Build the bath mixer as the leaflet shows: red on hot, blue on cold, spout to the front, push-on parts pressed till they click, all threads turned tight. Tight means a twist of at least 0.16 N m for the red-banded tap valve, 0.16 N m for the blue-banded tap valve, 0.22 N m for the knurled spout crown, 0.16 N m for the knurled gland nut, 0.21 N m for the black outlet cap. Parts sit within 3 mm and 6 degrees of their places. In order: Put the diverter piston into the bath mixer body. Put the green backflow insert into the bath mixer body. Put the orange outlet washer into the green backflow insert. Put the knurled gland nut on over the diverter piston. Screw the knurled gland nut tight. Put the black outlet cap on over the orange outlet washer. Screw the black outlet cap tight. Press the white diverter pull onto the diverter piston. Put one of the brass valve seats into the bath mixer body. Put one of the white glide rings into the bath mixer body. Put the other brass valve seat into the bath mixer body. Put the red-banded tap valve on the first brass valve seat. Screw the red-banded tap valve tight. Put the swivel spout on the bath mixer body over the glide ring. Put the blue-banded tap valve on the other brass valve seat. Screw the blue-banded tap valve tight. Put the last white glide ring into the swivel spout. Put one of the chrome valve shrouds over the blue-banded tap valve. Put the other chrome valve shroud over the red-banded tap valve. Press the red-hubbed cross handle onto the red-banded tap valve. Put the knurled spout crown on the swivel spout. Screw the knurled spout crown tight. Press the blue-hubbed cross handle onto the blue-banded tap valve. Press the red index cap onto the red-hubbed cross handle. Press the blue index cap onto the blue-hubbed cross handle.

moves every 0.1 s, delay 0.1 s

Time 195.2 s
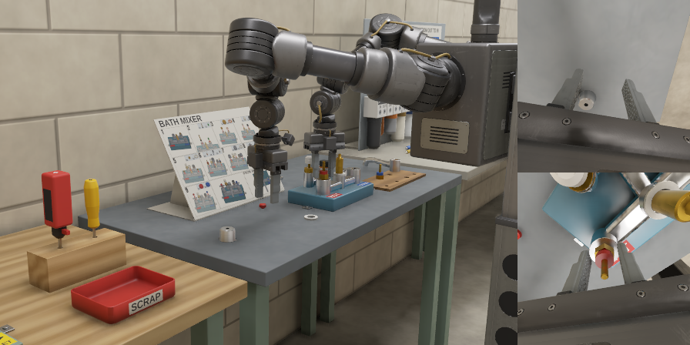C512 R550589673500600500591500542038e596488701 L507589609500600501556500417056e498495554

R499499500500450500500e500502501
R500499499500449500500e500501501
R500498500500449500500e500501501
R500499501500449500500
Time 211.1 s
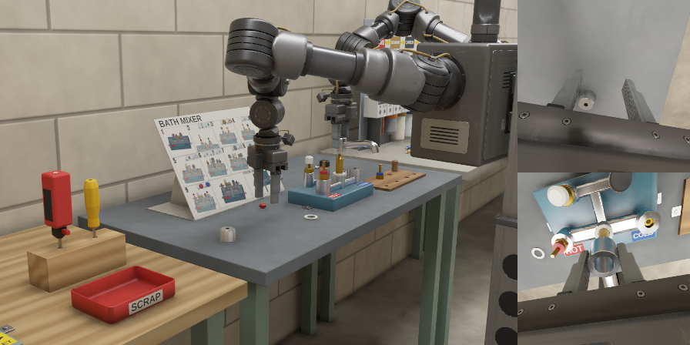C512 R564570690500600500563500578038e613472718 L507589609500600501556501417056e498495554

R502501499500495500500
R501502499500496500500
R501503499
R501504500
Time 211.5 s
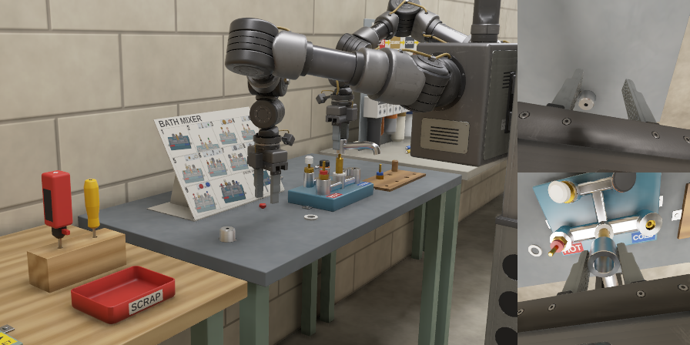C512 R564571690500600500558500581038e613472718 L507589609500600501556500417056e498495554

R500504500
R500504500
R501504500
R501503500
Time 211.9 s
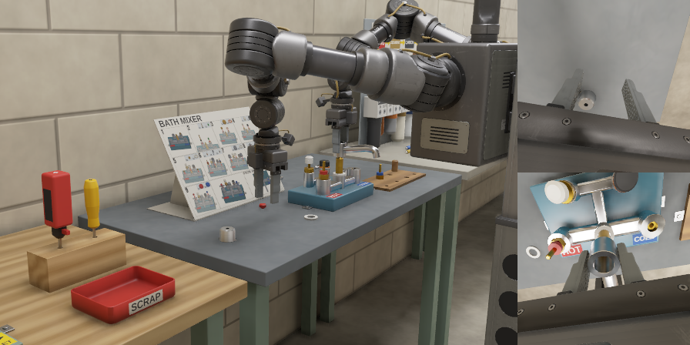C512 R564574690500600500558500581038e612475719 L507589609500600501556500417056e498495554

R500502500
R500501500
R500501500
R501502500
